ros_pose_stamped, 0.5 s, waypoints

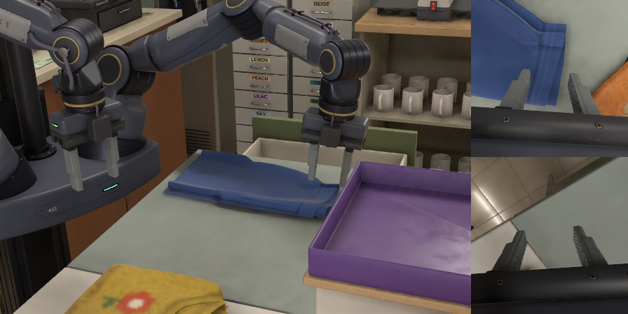R 426 -108 288, 0 0 -100, -1 100 0, 59. L 613 265 217, -9 -7 -99, 88 45 -11, 48. Base. Camera 1350 -613 760, -69 61 -40, 68 74 -4
right_pose: {position: {x: 0.4261, y: -0.1081, z: 0.2880}, orientation: {x: -0.004, y: 1.000, z: 0.001, w: 0.002}}
right_gripper: {position: 0.0590}
left_pose: {position: {x: 0.6132, y: 0.2650, z: 0.2168}, orientation: {x: -0.520, y: -0.852, z: 0.053, w: 0.023}}
left_gripper: {position: 0.0479}
base: {forward: 0.0000, left: 0.0000, turn_left: 0.000}

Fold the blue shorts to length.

right_pose: {position: {x: 0.4319, y: -0.1195, z: 0.2875}, orientation: {x: 0.003, y: 1.000, z: 0.000, w: 0.001}}
left_pose: {position: {x: 0.6143, y: 0.2612, z: 0.2146}, orientation: {x: -0.535, y: -0.843, z: 0.046, w: 0.031}}
left_gripper: {position: 0.0499}
